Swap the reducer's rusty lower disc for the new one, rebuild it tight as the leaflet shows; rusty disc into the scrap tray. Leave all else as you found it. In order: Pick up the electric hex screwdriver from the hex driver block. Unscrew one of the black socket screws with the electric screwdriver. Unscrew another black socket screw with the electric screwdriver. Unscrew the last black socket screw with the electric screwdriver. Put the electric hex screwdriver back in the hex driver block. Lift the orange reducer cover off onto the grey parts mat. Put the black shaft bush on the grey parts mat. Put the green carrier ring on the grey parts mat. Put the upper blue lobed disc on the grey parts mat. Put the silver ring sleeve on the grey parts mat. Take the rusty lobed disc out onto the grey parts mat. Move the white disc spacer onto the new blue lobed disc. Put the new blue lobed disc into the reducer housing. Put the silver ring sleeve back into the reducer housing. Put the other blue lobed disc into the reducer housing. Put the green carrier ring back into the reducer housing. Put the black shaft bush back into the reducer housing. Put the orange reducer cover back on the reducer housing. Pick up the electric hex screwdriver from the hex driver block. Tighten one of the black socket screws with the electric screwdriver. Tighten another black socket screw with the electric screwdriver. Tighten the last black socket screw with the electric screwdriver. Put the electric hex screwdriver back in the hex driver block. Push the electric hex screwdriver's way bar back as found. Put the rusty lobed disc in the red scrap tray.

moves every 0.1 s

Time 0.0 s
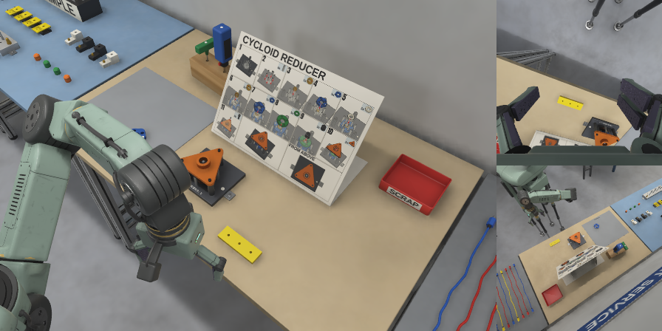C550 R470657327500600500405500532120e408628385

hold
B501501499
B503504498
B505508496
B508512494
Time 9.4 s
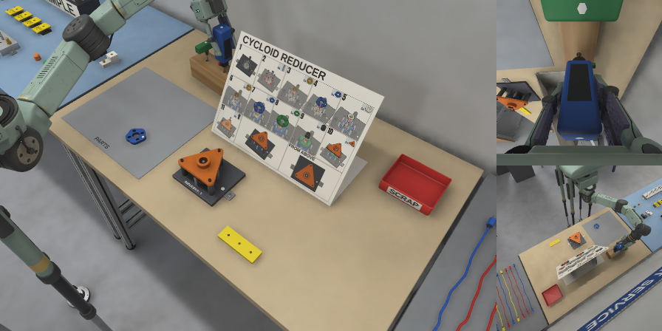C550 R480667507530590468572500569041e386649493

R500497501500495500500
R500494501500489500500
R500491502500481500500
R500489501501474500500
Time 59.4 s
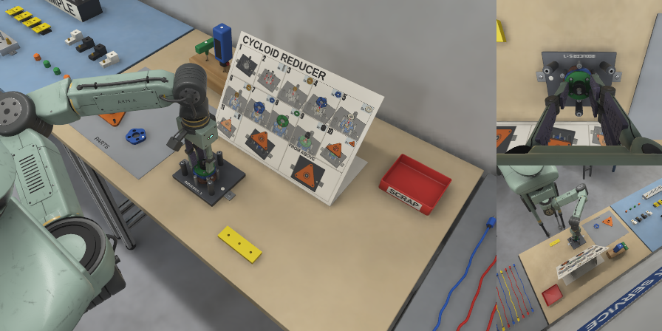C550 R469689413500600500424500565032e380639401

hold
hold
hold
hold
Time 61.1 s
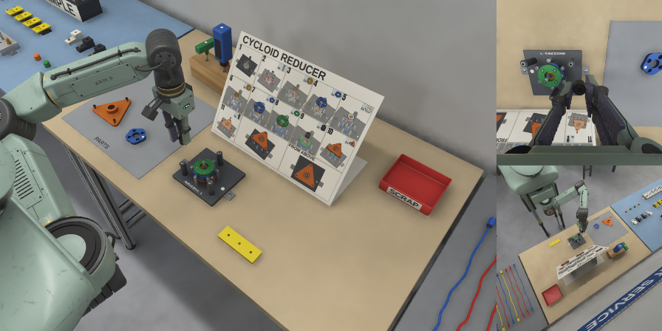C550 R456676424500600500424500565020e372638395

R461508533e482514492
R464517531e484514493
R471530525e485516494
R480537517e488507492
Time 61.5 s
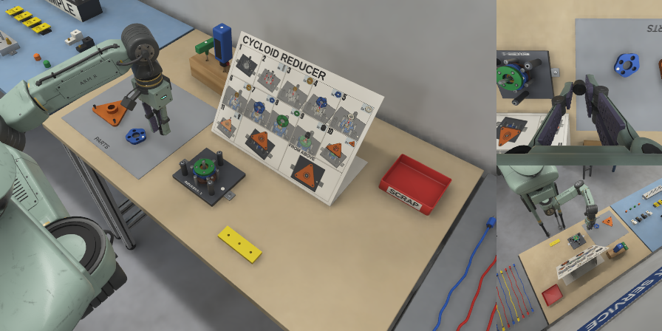C550 R439683438500600500424500565020e365644392

R490535509e492502493
R496523503e495502496
R500512500
hold
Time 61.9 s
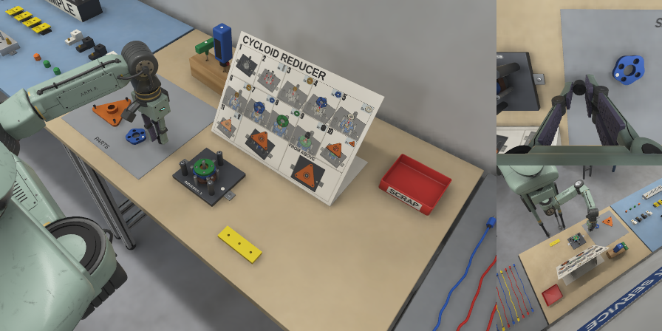C550 R437693441500600500424500565020e363646390

R500500500
hold
R500501500
R500507500
R500513500
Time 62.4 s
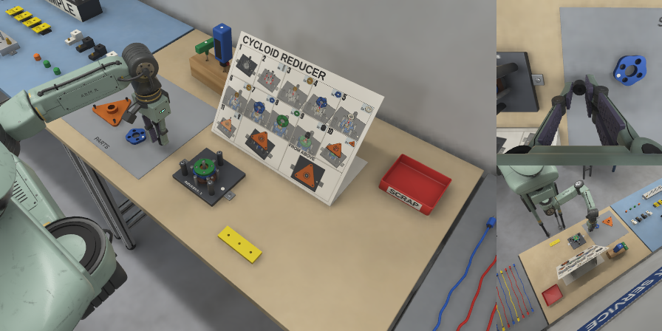C550 R437695441500600500424500565020e363646390

R500515500
R500514500
R500509500
R500505500
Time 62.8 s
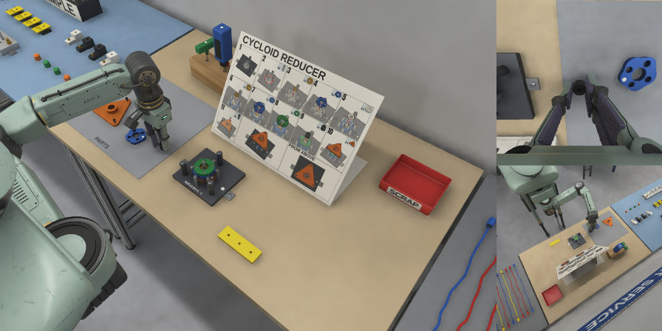C550 R437700441500600500424500565020e362649391

R500502500
R500501500500500500520
hold
hold
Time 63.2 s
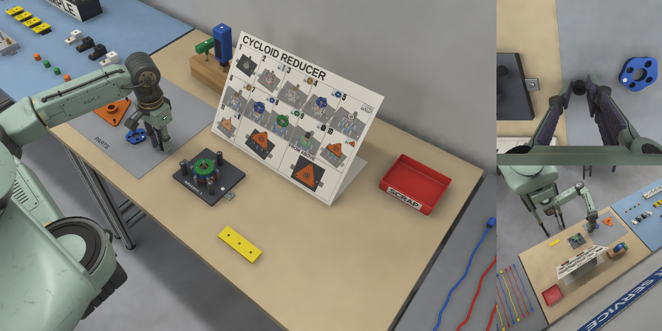C550 R437700441500600500424500565030e362650391

hold
hold
hold
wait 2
R500494500
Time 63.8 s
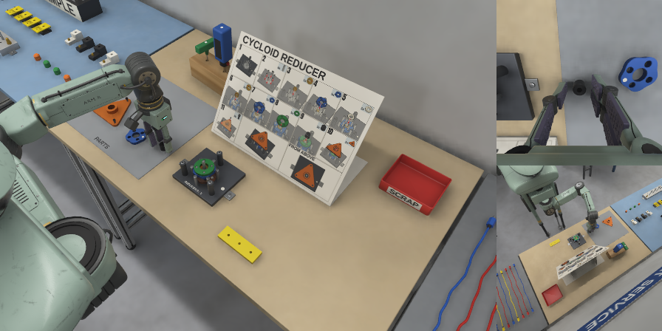C550 R437700441500600500424500565040e362650391

R501484500500499500503e502491499
R503468498500496500500e505481498
R507456493500493500511e508474497
R518455484500488500500e512471498
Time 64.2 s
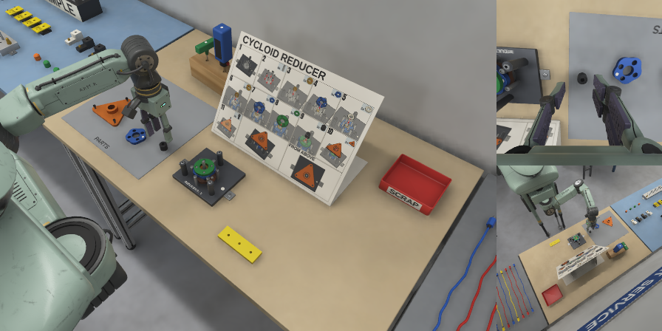C550 R438689440500600500421500561046e364643390

R529463475500483500512e516471500
R539477467499481500500e519473503
R542491464499481500507e519484508
R545500462499481500500e521491512
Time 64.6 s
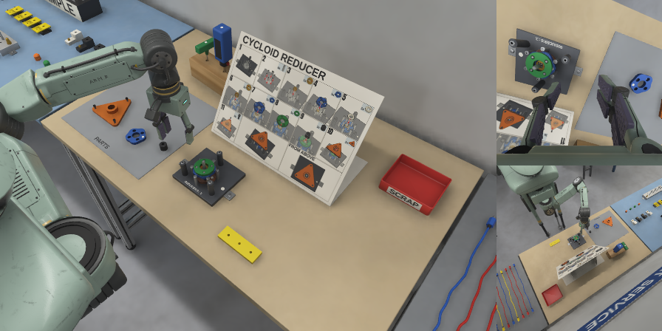C550 R454678425499600500407499536061e371633391

R543505464500482499500e523502518
R538512468500486499500e521506518
R528520476500491499500e516505513
R516525486e508506508
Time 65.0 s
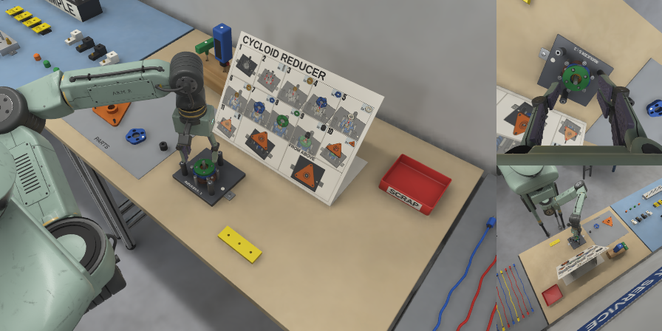C550 R469684413500600501402500519061e380633397

R505524495e501509505
R500519500e498509503
R499513501499500500500
R500507501
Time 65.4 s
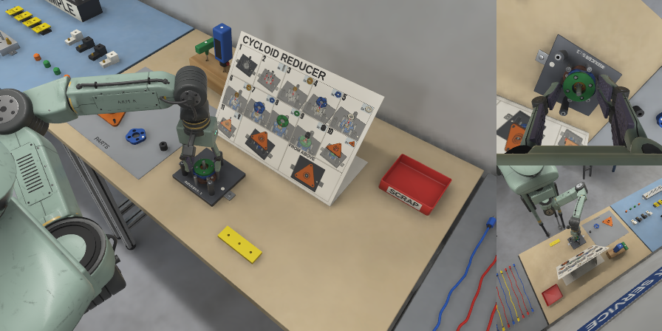C550 R469691413500600500402500519061e380636399

hold
hold
R500500500500500500460
R500500500500500500460
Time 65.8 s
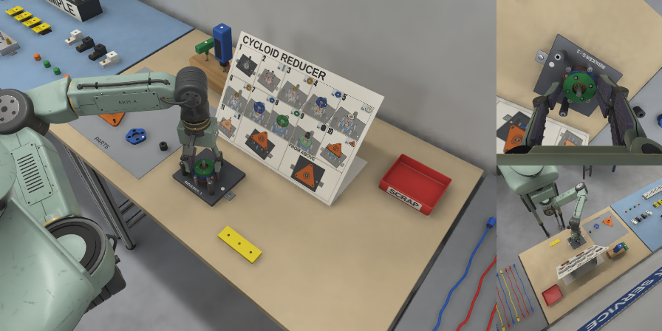C550 R469692413500600500402500519057e380636399

R500500500500500500460
R500500500500500500460
R500500500500500500490
R500500500500500500490
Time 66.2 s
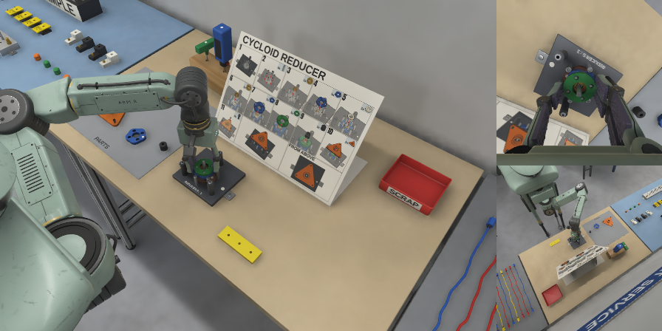C550 R469692413500600500402500519052e380636399

R500500500500500500490
hold
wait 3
R500495500
R500489500
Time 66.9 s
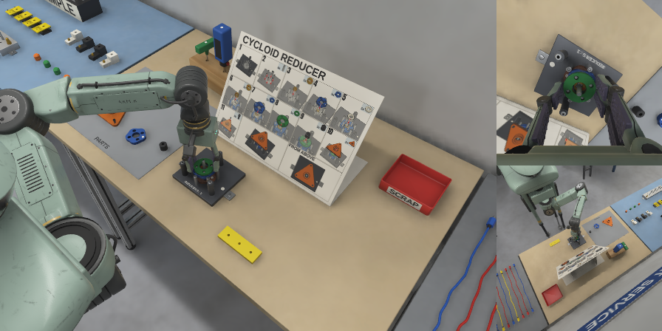C550 R469690413500600500402500519052e380636399

R500482500
R498477502
R493476512
R488479526e496495495
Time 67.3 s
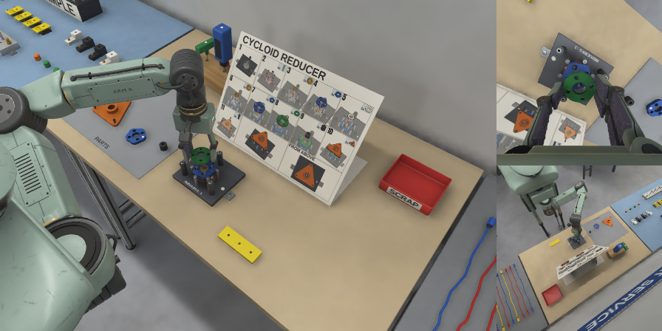C550 R467681416500600500402500519052e380634398

R482487539e495500497
R477493548e495505500
R476498551e496509502
R475501552e498509503
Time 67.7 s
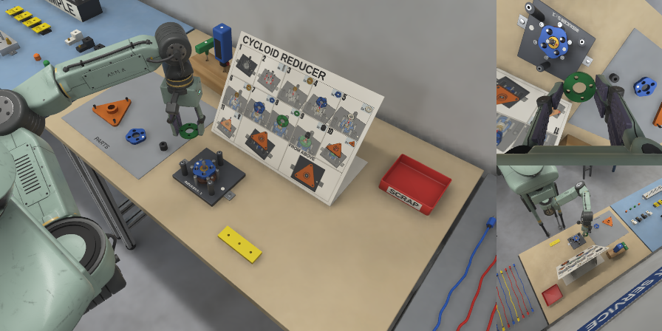C550 R458678436500600499402501519052e378635398

R475506552e500511505
R477513549e502512507
R481527541e500517507
R486539531e498520506
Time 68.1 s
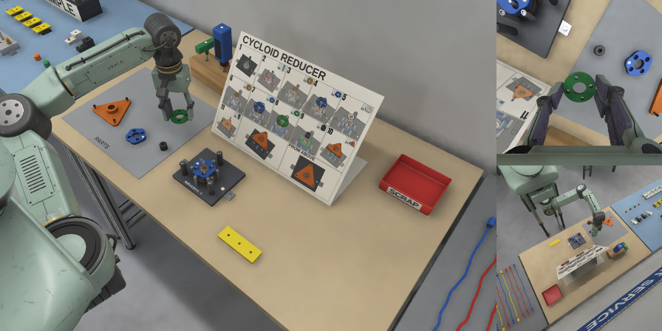C550 R449686455500600499402500519052e379641401

R492538518
R497527507
R500515501
hold
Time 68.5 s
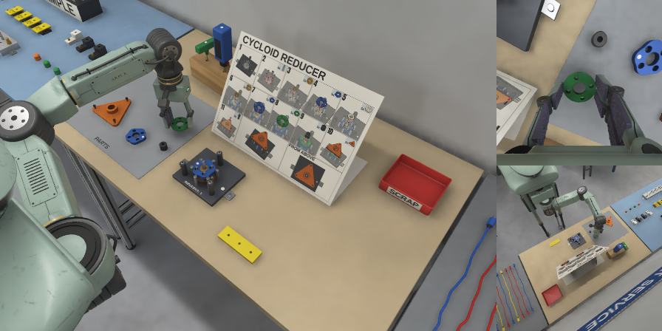C550 R448696458500600500402500519052e378647402

hold
hold
R500507500
R500513500
R500516500
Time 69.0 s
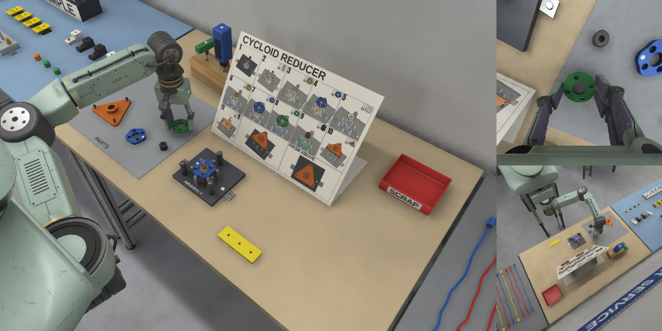C550 R448698458500600500402500519052e378649402

R500513500
R500510500
R500505500
R500502500
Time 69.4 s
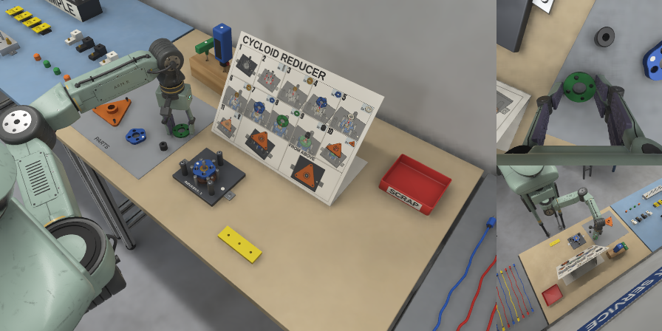C550 R448703458500600500402500519052e377651403

R500501500500500500514
hold
hold
hold
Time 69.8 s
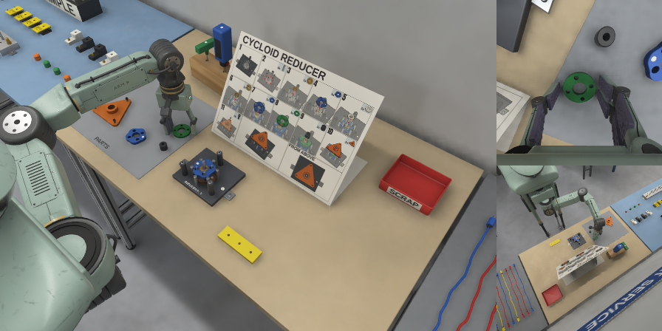C550 R448703458500600500402500519063e377651403

hold
hold
R500494500e499495498
R500487500501500500500e501489498
R500471500503503499500e499484495
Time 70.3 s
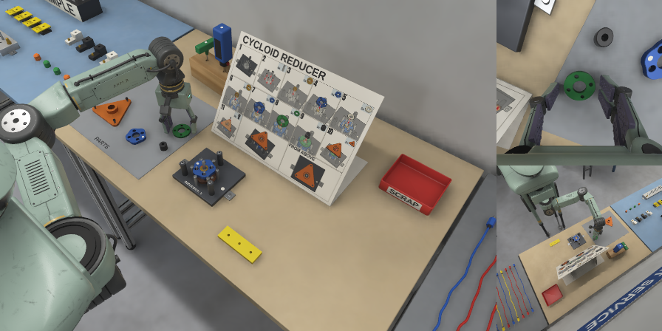C550 R448701458500600500402500519066e377649402

R501457498504506499500e498480492
R505450489508511498500e493479488
R511453479512516496500e486482484
R517465465514519495500e479490481
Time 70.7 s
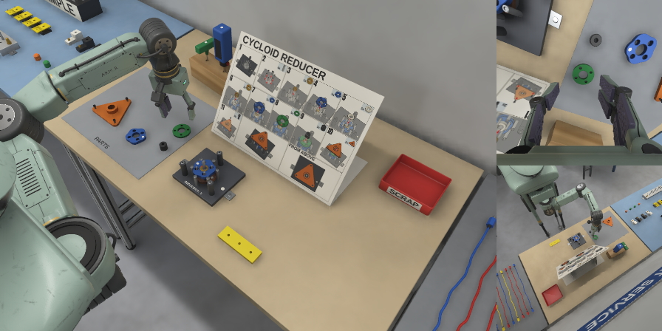C550 R450682453504599512406500533066e374641397

R521480456513519494500e478498482
R524492450512519493500e478506484
R525498448512519492500e478512486
R525502447511519491500e480517489
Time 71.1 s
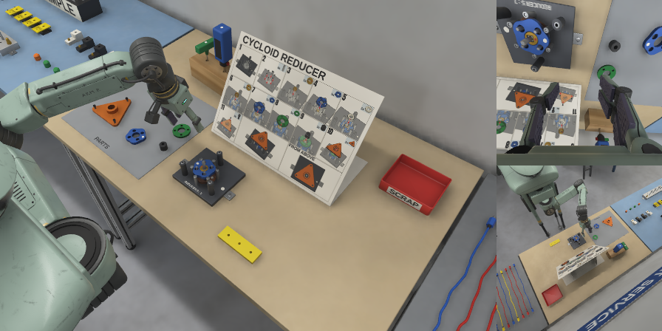C550 R458676437516595526416499555066e365642390

R525505449509518491500e484518492
R521513457506513493500
R516521466503508495500
R510527481501504497500
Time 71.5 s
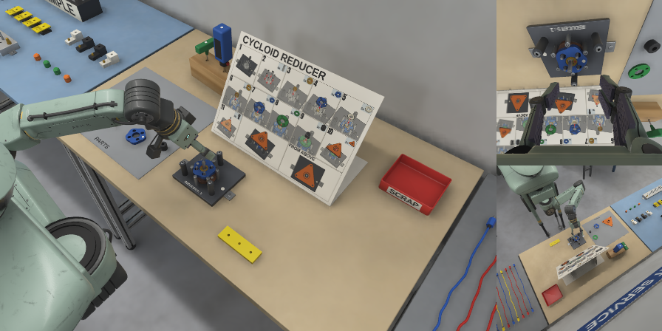C550 R468681416533589533430499572066e360648388

R504528493
R501519499
hold
hold
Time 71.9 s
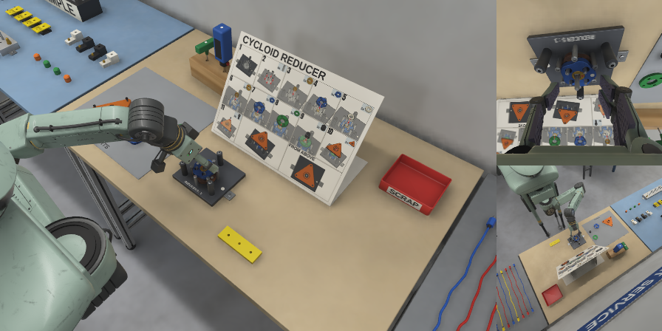C550 R469689414534588532431500573066e360653389

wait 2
R500501500
R500503500
R500508500
R500511500e498502499
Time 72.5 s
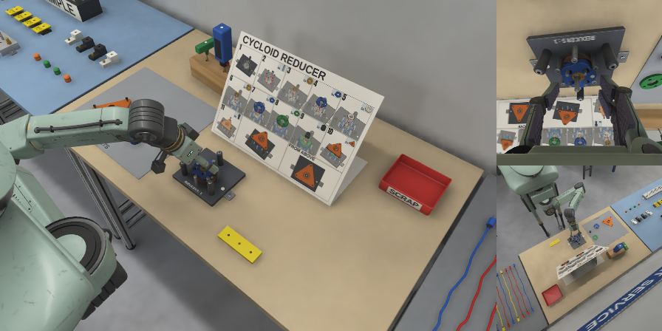C550 R469690414534588532431500573066e359654389

R500509500
hold
hold
R500500500500500500460
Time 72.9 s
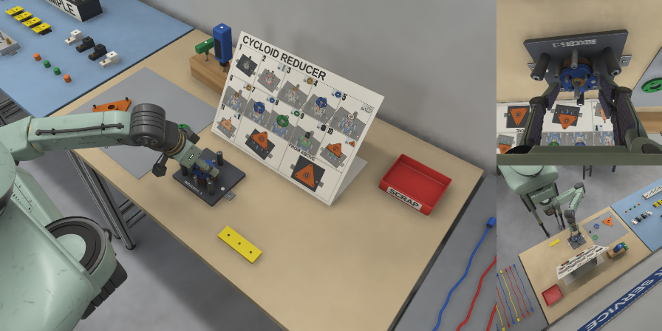C550 R469692414534588532431500573066e359654389

R500500500500500500460
R500501500500500500460
R500500500500500500460
R500500500500500500490
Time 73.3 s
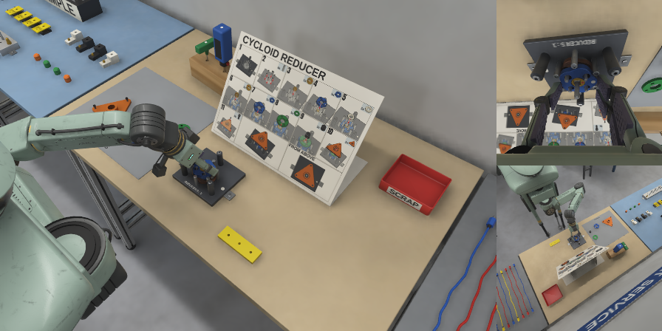C550 R469692414534588532431500573057e359654389

R500500500500500500490
R500500500500500500490
hold
hold
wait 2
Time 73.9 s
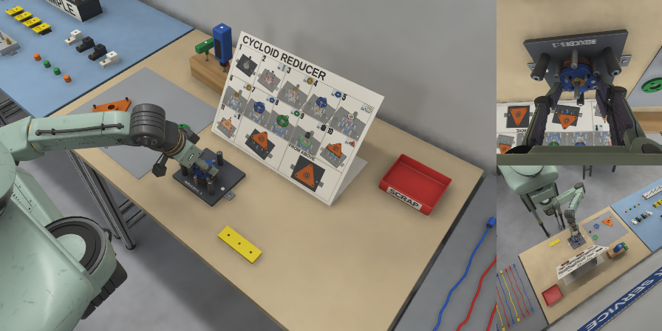C550 R469692414534588532431500573056e359654389

R500493500
R500485500
R500476500
R499471502
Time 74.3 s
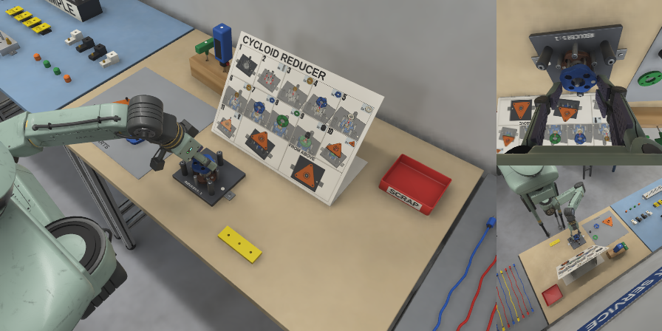C550 R469687414534588532431500573056e360652389

R497472513e503489499
R495477526e502492499
R492487540
R490493549
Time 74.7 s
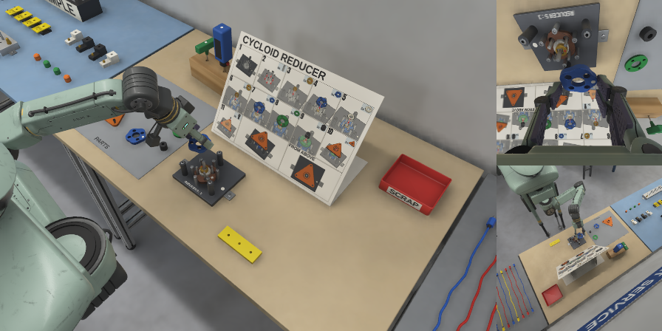C550 R466677426534588532432500573056e361649389

R489498555
R489500555e505506507
R488500555e507505508
R488500555e510504510
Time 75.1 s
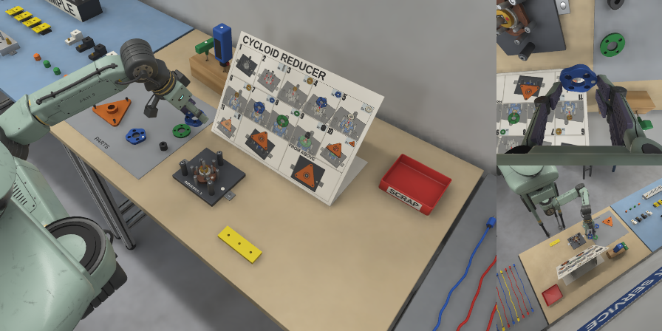C550 R462677449535588531432501573056e363653393

R488501555e513503512
R489501555
R489506553
R490514551
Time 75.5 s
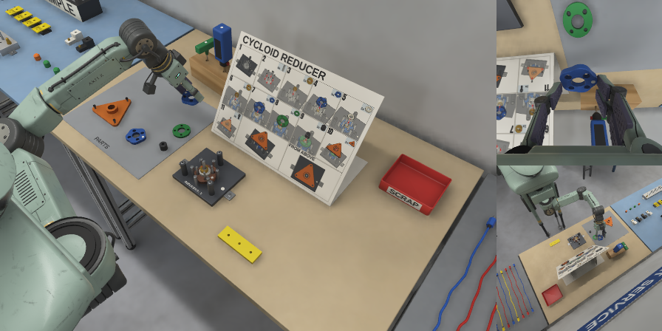C550 R457678471535588531432501573056e369655398

R492528542e510514510
R494538530e505517506
R497535516
R499525506
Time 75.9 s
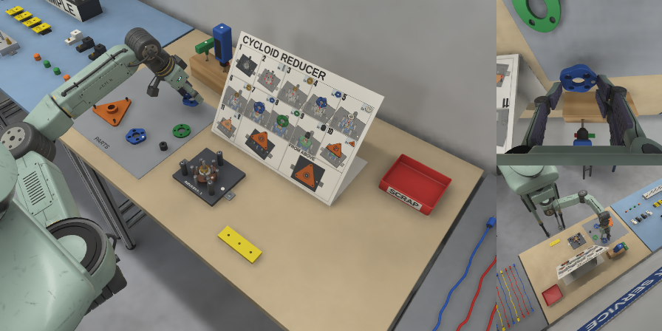C550 R455692482535588532432500573056e372662401

R500513501
hold
hold
hold
R500507500
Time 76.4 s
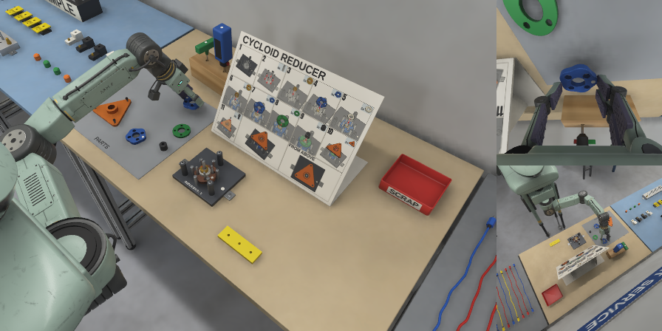C550 R455694482534588532431500573056e372664401

R500513500
R500516500
R499513500
R500510500
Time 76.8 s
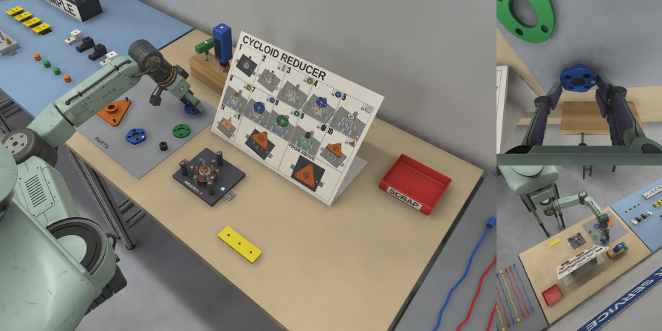C550 R455699482534588532431500573056e371667401

R500505500
R500502500
R500501500500500500512
hold
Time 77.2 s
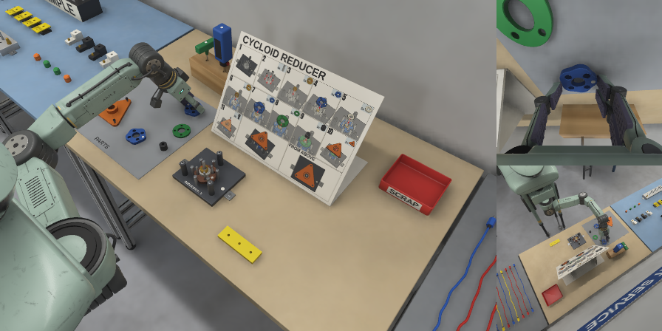C550 R455701482534588532431500573057e371668401

hold
hold
hold
hold
R500494499e499493499
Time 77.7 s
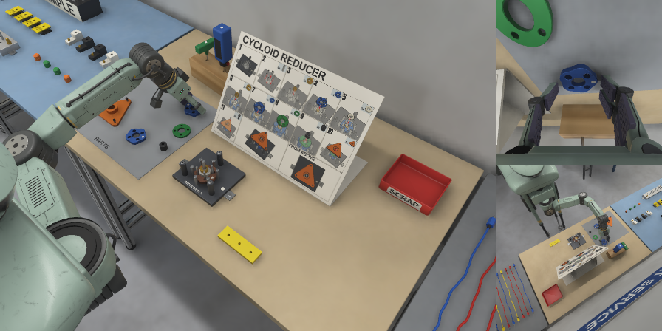C550 R455701482534588532431500573069e371668401

R500484499500500500497
R500468497499499501500
R501456493498497502487
R502453480496494504500e506464499
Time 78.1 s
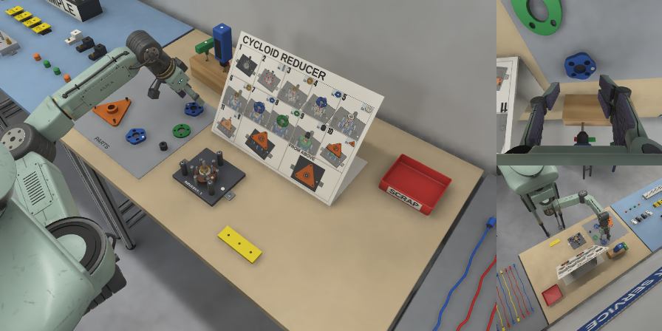C550 R455690481533589532430500571062e372661402

R503460465494491506482e503462495
R505475453492489507500e501468493
R506489446491488507482e500475493
R506498442490488507500e498479492
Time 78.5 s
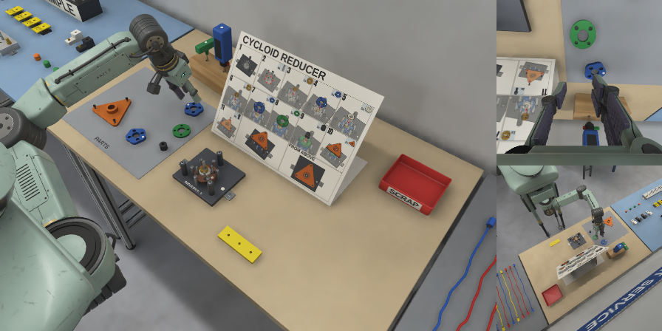C550 R457678463520594527420500560039e373647399

R506500442490488506483e500480493
R506501441490488506500
R506501441489488506486
R506501442489488505500
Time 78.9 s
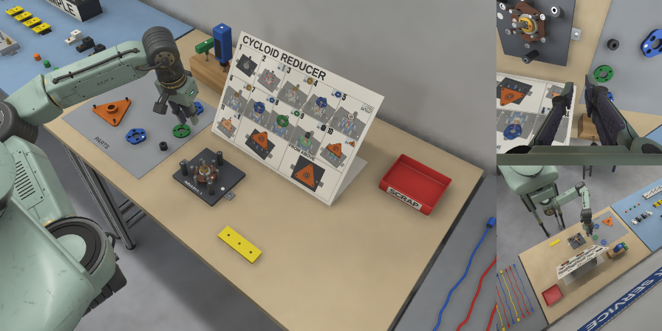C550 R459678442510598519412500548019e373640396

R507501440489488504500e504485496
R506503442489489504500e504484495
R506505443490490503500
R506513451493493502500
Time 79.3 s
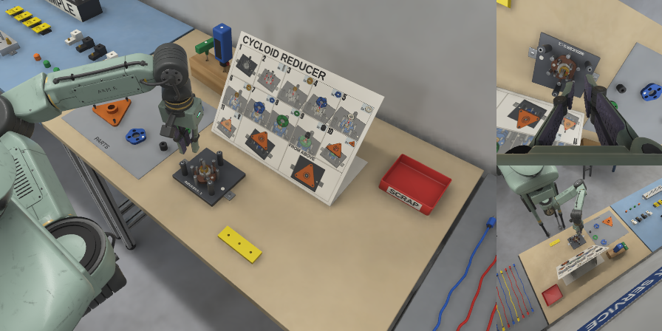C550 R462679415501600504405500531016e374634394

R505521462495496501500
R502529478
R501531492
R500521499e498507502
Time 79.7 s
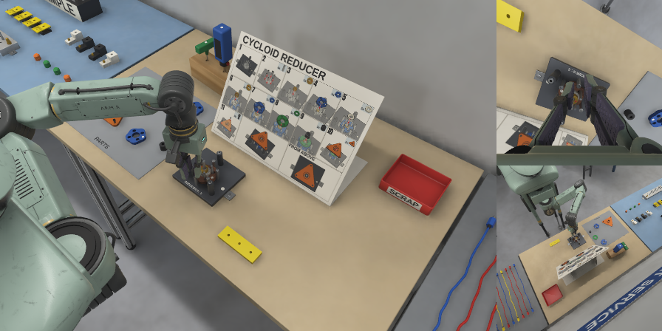C550 R463689405500600501404500527016e374637395

hold
R500500500
R500500500
hold
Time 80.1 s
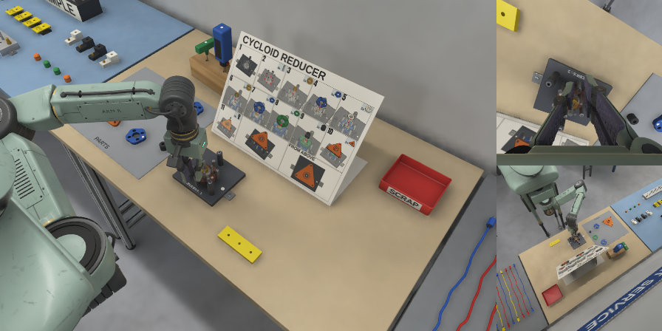C550 R463691405500600500404500527016e373637395

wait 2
R501501501
R501503501
R500506501
R500508500
